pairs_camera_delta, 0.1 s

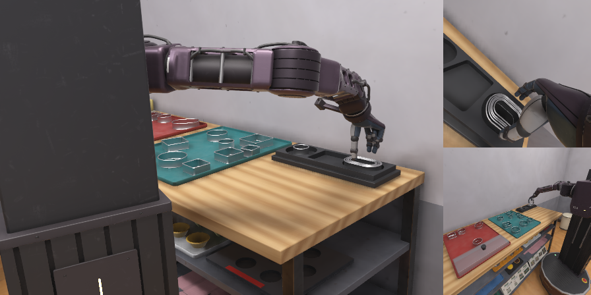R 354 11 1152, 6 96 28, 75 -23 62, 65, tips 13 1 105, 20 78 105, 5 78 105, -8 35 48, -18 35 44. Base. Camera 428, -5 -96 -29

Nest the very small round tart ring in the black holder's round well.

position x=+0 y=+0 z=+0 rotation rx=+0.0 ry=+0.0 rz=+0.1 grip=+2 thumb thumb_x=+0 thumb_y=-1 thumb_z=+0 index index_x=+0 index_y=+1 index_z=+0 middle middle_x=+0 middle_y=+1 middle_z=+0 ring ring_x=+0 ring_y=-1 ring_z=+5 little little_x=+1 little_y=-2 little_z=+5 | base forward=+0 left=+0 turn_left=+0.0
